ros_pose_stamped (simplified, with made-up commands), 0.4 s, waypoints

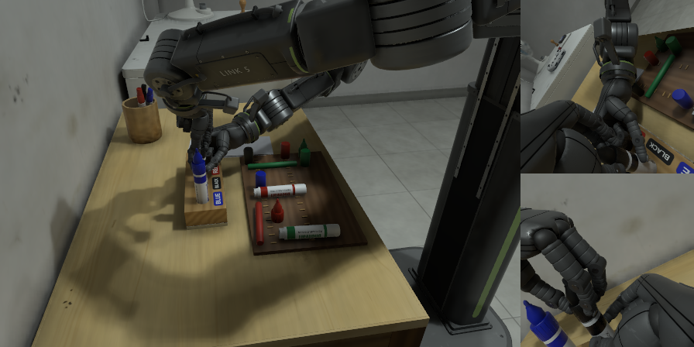R 571 70 828, 36 87 -33, 93 -38 1, 7, tips 13 26 104, 13 53 105, 5 37 53, -9 36 47, -18 35 43. L 572 74 870, 14 -4 -99, 27 96 0, 14, tips 13 -25 104, 21 -52 106, 5 -52 105, -8 -34 49, -18 -33 45. Base. Camera 555 682 1195, -13 -83 -54, -99 16 -1
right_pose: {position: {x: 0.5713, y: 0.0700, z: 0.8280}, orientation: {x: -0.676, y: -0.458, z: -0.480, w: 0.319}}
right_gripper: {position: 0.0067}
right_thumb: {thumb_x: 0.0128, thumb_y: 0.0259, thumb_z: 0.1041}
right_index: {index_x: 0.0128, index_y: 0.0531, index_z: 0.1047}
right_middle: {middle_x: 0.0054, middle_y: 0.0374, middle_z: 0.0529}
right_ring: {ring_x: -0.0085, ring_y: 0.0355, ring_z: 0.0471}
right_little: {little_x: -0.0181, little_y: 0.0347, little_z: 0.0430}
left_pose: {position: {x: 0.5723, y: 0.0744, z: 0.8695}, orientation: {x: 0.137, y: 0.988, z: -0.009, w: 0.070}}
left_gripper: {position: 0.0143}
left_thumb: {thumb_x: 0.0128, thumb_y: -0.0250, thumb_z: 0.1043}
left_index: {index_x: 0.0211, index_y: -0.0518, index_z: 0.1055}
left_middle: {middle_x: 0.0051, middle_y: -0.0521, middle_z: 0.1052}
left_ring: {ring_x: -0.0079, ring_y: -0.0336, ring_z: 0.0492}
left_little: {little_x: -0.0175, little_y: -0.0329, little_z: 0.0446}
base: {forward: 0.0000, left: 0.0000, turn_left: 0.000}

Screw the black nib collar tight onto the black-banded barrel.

right_pose: {position: {x: 0.5713, y: 0.0692, z: 0.8280}, orientation: {x: -0.676, y: -0.458, z: -0.480, w: 0.320}}
right_gripper: {position: 0.0000}
right_thumb: {thumb_x: 0.0145, thumb_y: 0.0435, thumb_z: 0.0977}
right_index: {index_x: 0.0156, index_y: 0.0367, index_z: 0.0985}
right_middle: {middle_x: 0.0053, middle_y: 0.0375, middle_z: 0.0528}
right_ring: {ring_x: -0.0086, ring_y: 0.0357, ring_z: 0.0469}
right_little: {little_x: -0.0175, little_y: 0.0339, little_z: 0.0436}
left_pose: {position: {x: 0.5719, y: 0.0736, z: 0.8696}, orientation: {x: 0.376, y: 0.920, z: -0.043, w: 0.103}}
left_gripper: {position: 0.0002}
left_thumb: {thumb_x: 0.0136, thumb_y: -0.0378, thumb_z: 0.1004}
left_index: {index_x: 0.0192, index_y: -0.0443, index_z: 0.1030}
left_middle: {middle_x: 0.0049, middle_y: -0.0462, middle_z: 0.1028}
left_ring: {ring_x: -0.0084, ring_y: -0.0342, ring_z: 0.0481}
left_little: {little_x: -0.0175, little_y: -0.0339, little_z: 0.0437}
